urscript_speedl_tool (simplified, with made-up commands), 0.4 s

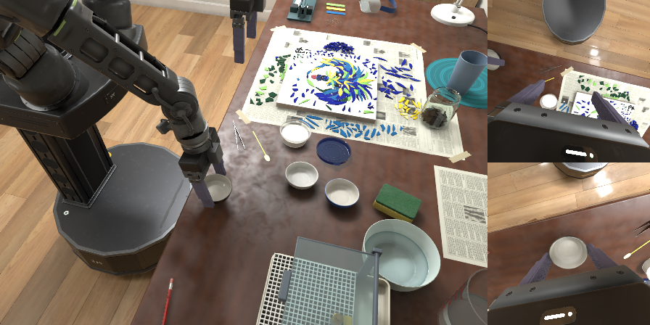R -68 680 501, 20 98 -5, 26 0 96, 84. L 6 499 820, 0 100 0, 26 0 97, 110. Camera 1490, 0 76 65, 100 0 0

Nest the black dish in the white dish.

right: speedl(in_tool([-0.009, 0.001, -0.041, 0.00, 0.00, 0.00]), a=5)
right: rq_move(72)
left: speedl(in_tool([0.000, 0.000, 0.000, 0.00, 0.00, 0.00]), a=5)
left: rq_move(0)
